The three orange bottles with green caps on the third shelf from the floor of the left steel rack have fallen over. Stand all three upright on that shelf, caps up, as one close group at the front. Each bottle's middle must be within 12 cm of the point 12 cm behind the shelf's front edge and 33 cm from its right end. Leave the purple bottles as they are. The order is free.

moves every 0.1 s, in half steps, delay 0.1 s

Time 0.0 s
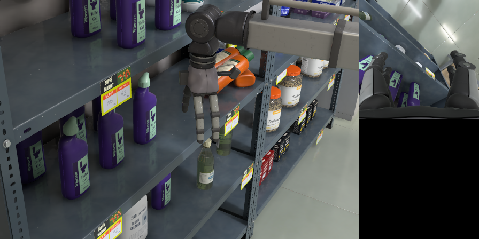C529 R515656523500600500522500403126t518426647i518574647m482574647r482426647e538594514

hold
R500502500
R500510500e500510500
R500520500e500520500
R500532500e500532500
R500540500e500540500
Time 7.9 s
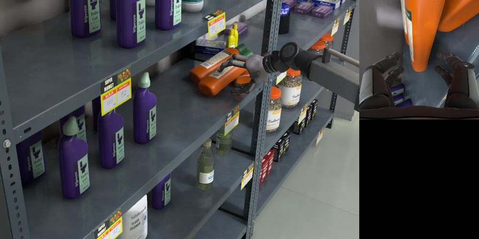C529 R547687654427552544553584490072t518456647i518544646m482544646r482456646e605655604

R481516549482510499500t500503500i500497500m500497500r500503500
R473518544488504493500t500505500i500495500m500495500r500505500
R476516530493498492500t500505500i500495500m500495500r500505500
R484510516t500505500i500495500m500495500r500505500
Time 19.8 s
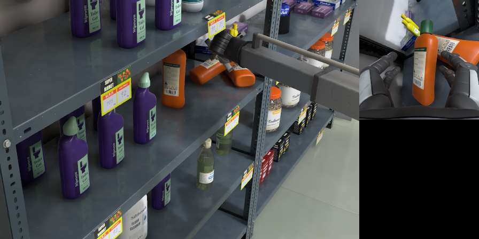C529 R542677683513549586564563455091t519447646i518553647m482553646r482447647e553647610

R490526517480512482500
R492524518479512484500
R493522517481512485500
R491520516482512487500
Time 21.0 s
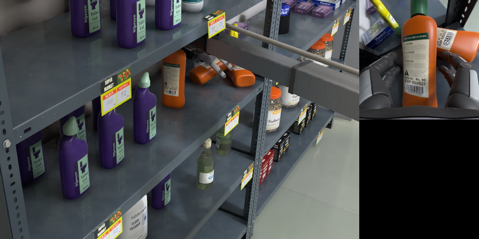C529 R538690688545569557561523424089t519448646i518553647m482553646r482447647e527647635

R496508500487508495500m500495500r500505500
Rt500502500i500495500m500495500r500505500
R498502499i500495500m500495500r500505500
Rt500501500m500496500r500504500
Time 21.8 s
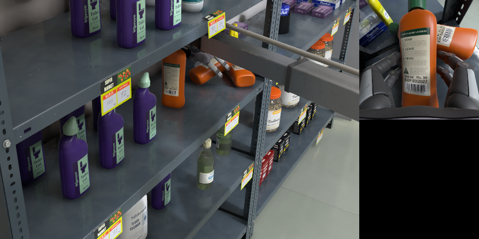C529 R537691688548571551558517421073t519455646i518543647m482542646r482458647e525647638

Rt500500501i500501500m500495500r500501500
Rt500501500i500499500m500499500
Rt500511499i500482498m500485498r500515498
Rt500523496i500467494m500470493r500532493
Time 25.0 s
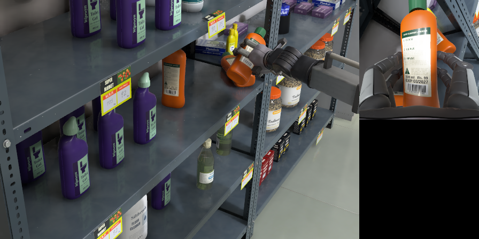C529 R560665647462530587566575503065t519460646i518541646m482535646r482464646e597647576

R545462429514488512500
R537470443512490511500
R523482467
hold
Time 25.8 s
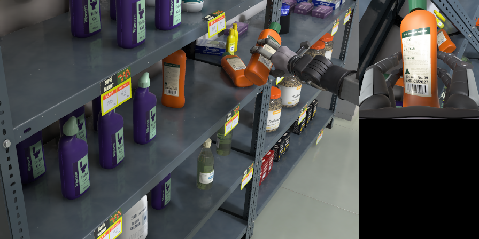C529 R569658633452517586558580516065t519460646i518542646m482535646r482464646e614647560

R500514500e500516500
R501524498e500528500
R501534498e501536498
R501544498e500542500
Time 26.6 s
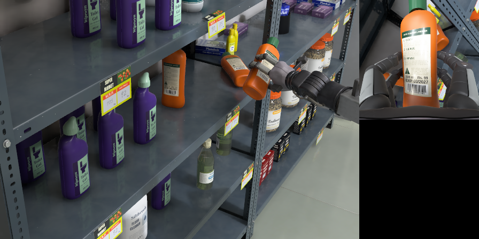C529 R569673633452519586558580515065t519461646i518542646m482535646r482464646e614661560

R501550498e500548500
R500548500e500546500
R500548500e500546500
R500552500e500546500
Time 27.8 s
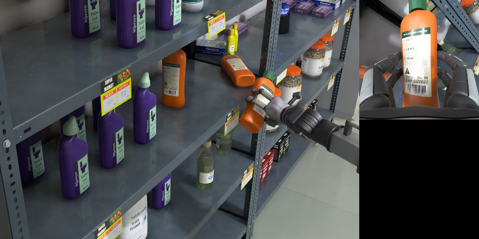C529 R569703633452519586558580515065t519461646i518542646m482535646r482464646e614691560

R501550498e500546500
R500550500e500546500
R500548500e500546500
R500540500e500546500
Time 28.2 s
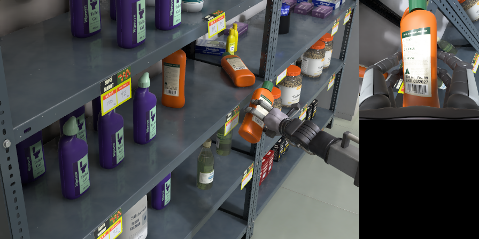C529 R569712633452519586558580515065t519461646i518542646m482535646r482464646e614699560

R501530498e501538498
R501518498e500522500
Re500508500
R500500500
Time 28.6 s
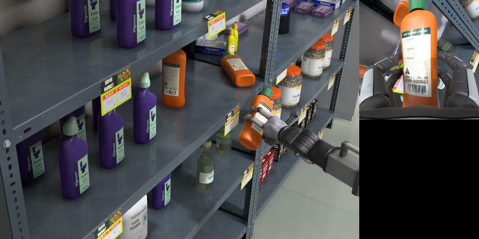C529 R569717633452517586558580516065t519461646i518542646m482535646r482464646e614707560

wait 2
R488480489509492505500
R473460478518484508500
R460438469527478513500
R455428466532474516500
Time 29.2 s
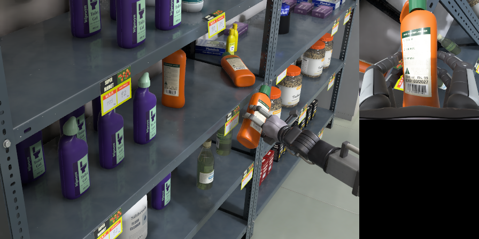C529 R566712630446509583553580526065t519461646i518542646m482535646r482465646e614706559

R454416460535474520500
R455412458538476522500
R456408459543480522500
R457406462546482521500
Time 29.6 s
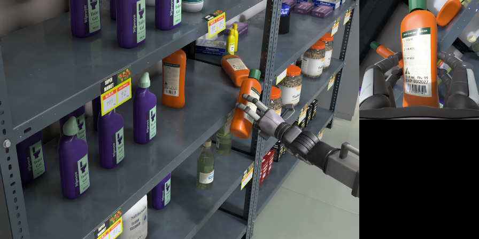C529 R556694622432480571535576555065t519461646i518542646m482535646r482465646e612706559

R458416469543488517500
R454428476544492511500
R446442486544498504500
R438458495544502495500
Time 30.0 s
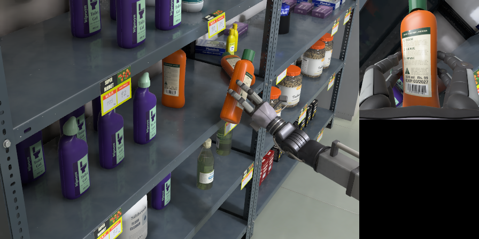C529 R546678616431454555524558578065t519461646i518542646m482535646r482465646e603706563

R426474502543506485500
R417488504542510478500
R418502507537512475500
R428514510534512473500
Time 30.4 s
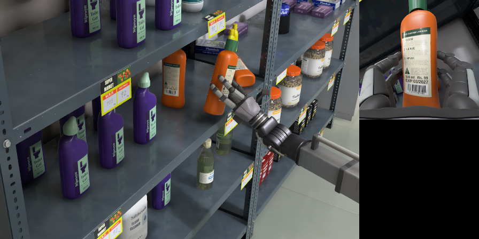C529 R531673616428447544533529590065t519461646i518542646m482535646r482465646e590706570

R437520510526512474500
R449520508520510477500
R462518506515508481500
R475516507511504485500
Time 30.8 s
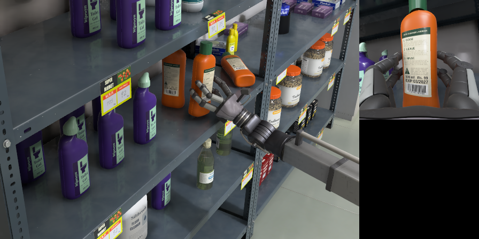C529 R518677618422453541544506590065t519460646i518541646m482535646r482464646e583706574

R489510503507502492500
R497504501
hold
hold
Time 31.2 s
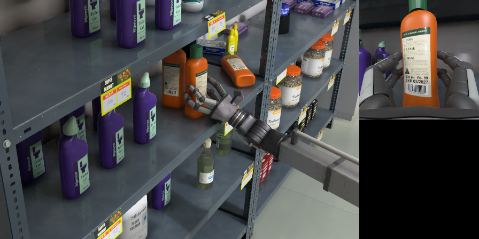C529 R516679618420456541545500589065t519460646i518541646m482535646r482464646e582707575

hold
R500500500
R500502500
R500504500e498508499
R500508500e498510499
R499510502e498512499
R497498501e500498500
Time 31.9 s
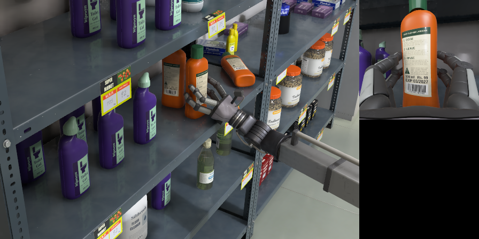C529 R516680618420455540545501589065t519461646i518542646m482535646r482465646e582708575

Re500494500
hold
Ri500458488r500536489
hold
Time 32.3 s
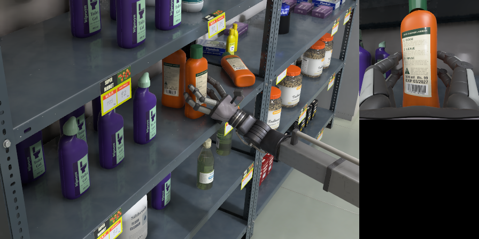C529 R516679618420455541545500589065t519460646i518541646m482535646r482464646e582707575

R500502500t500518496i500471494m500475493r500525494
Rt500504500i500493500m500494500r500506500
Rt500499500i500501500m500501500r500499500
Rt500499500i500501500m500501500
R500500500t500499500i500501500m500501500r500499500
Rt500499500r500499500
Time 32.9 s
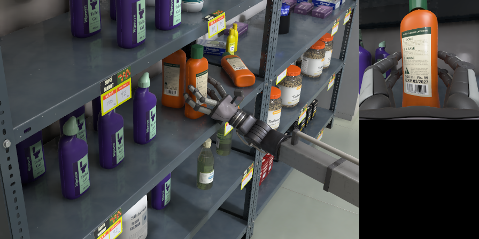C529 R516679618420456541545500589072t519458646i518545646m482538647r482462646e582707575

Rt500494500i500505500m500508500r500491500
Rt500487500i500511500m500514500r500486500
Rt500488500i500514500m500516500r500485500
Rt500493500i500507500
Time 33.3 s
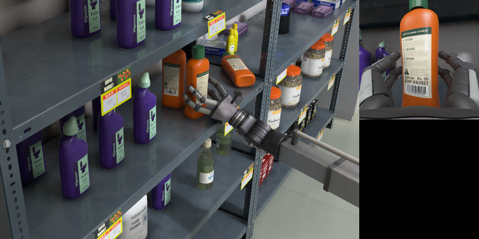C529 R516679618420456541545500589084t519451647i518550647m482545647r482454647e582707575

Ri500501500
Ri500498500
hold
hold
R505502498
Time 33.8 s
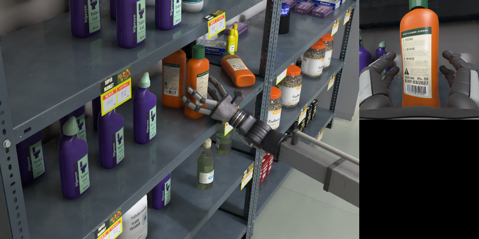C529 R516679618420456541545500589096t519444647i518556647m482555647r482445646e582707575

R521506491502498497500
R540514481502496492500
R559522469503494486500
R569532459504492481500
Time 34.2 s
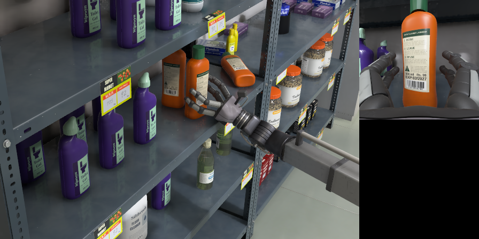C529 R520681617418458539544498590096t519444647i518556647m482555647r482445646e587707574

R575544453503492474500
R570556452502492469500
R562564459501492466500
R547566469498492467500
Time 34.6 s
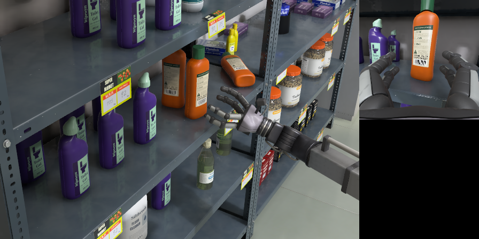C529 R536691606409474533537488592096t519444647i518556647m482555647r482445646e609707565

R532558484497496473500
R523550492497498477500
R517548498497498477500
R519548504496500475500t500501500i500499500m500499500
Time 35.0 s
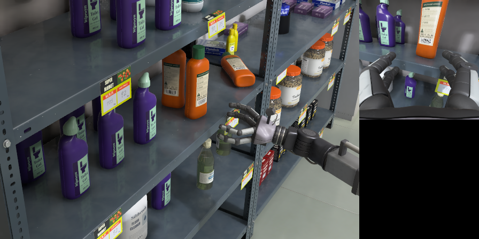C529 R543703602405492531532484593096t519444647i518556647m482555647r482445646e616707563

R519556511495502472500r500501500
R522564517493504468500t500501500r500502500
R525568525492508466500t500505501i500493501m500494501r500508501
R528568532492510466500t500501500i500499500m500499500r500501500
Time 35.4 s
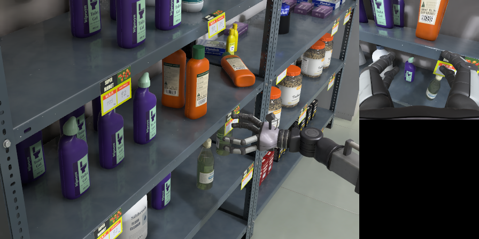C529 R546713604406510532530482594095t519445647i518556647m482555647r482445646e618707564

R530566540495512465500t500505500i500492500m500492500r500508500
R531564547494514467500t500500499i500501500m500501500r500498500
R527554545494514469500i500501500m500502500
R522542538497512477500t500498500
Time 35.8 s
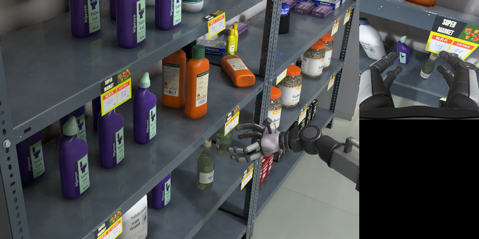C529 R553729614415535539534479592086t519449646i518551647m482551647r482450647e619707569

R513524521499508486500
R505510507
hold
hold
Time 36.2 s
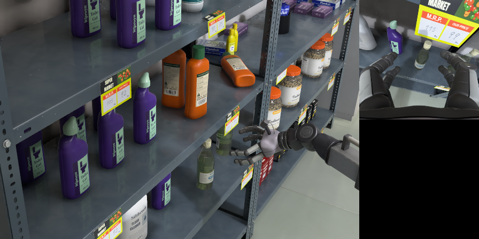C529 R556733618420542543536476590089t519447647i518552647m482553647r482448647e618707570

hold
R500494500
R500486500e500486500
R500476500e500476500
R498466499e500468500
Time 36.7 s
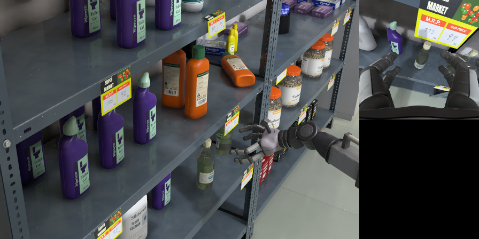C529 R556731618420542543536476590089t519447647i518552647m482553647r482448647e618706570

R500456500e500458500
R500450500e501454498
R500444500e503452499
R500440500e504452497
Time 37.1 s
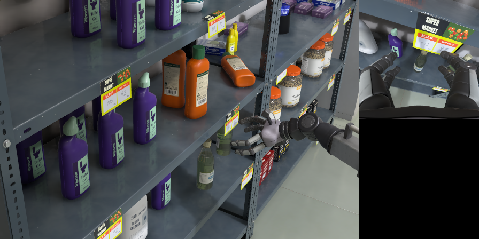C529 R556721618420542543536476590089t519447647i518552647m482553647r482448647e619695570

R500442500e503454499
R500444500e503454499
R500448500e500454500
R500446500e500452500
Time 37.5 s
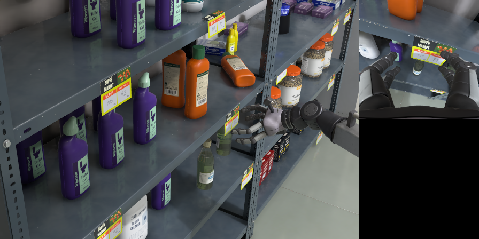C529 R556710618419540543536476590089t519447647i518552647m482553647r482448647e619685570

R500448500e500454500
R500448500e500454500
R500448500e500454500
R500448500e500454500
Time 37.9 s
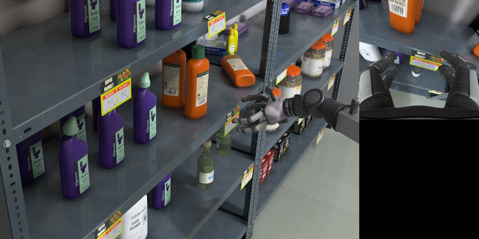C529 R556701618419541543536476590089t519447647i518552647m482553647r482448647e619678570

R500448500e500454500
R500446500e500452500
R500446500e501454498
R500446500e501454498
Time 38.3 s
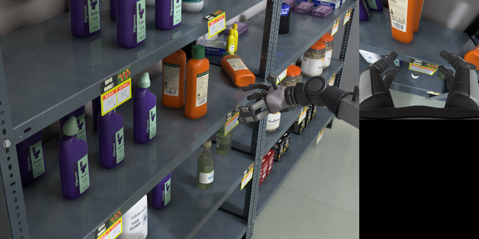C529 R556690618419541543536476590089t519447647i518552647m482553647r482448647e619665570

R500448500e500454500
R500448500e500454500
R500446500e500452500
R500448500e500454500
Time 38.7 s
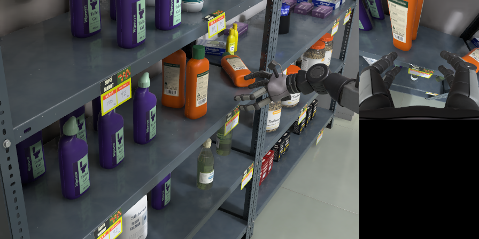C529 R556681618419541543536476590089t519447647i518552647m482553647r482448647e619658570

R500450500e500454500
R500448500e500454500
R500446500e500452500
R500452500e500454500
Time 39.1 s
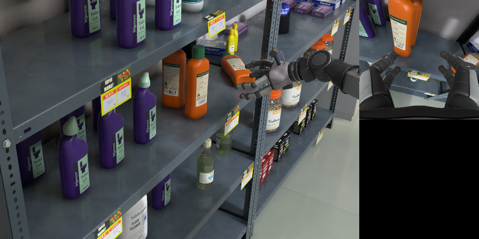C529 R556670618419541543536476590089t519447647i518552647m482553647r482448647e619645570

R500458500e497452501
R500468500e497462501
R500478500e500478500
hold
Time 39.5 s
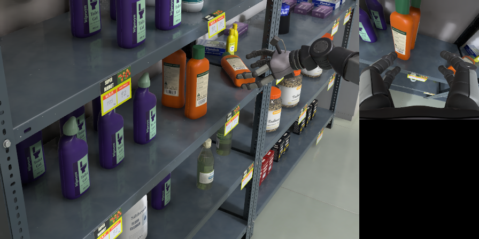C529 R556663618420542543536477590089t519447647i518552647m482553647r482448647e618637570

hold
hold
hold
R495510520496504495500
R491522545494508490500t500501500i500499500m500499500r500501500
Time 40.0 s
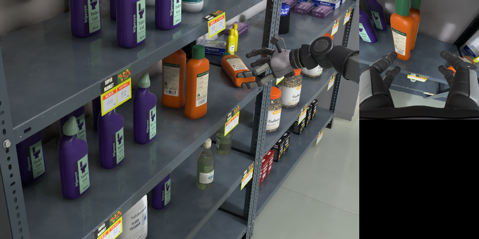C529 R556663618420542543536477590089t519447647i518552647m482553647r482448647e618637570

R489534572491512483500
R490540584488516480500t500501500
R491542594487522479500
R493542597487524479500
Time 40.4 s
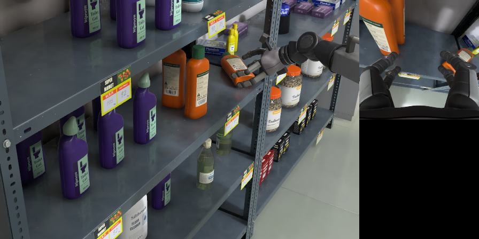C529 R554672635432556547543479587088t519448647i518552647m482552647r482448647e609637585

R497538599488526480500
R501536599488528480500
R501532599487530481500
R502530598486532483500
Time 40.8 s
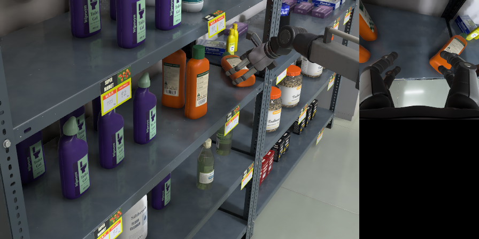C529 R554679654448568553555479581088t519448647i518552647m482552647r482448647e601637598

R504526587487530486500
R505520569490526490500
R502510540494516494500
hold
